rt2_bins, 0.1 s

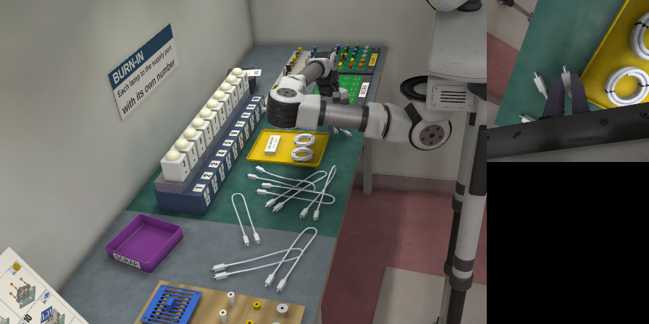R 528 -239 48, -12 13 -98, 75 67 0, 11. Base. Camera 210 1192 926, 35 -75 -56, -93 -34 -13

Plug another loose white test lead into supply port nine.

0 142 136 129 128 128 104 255 128 128 128
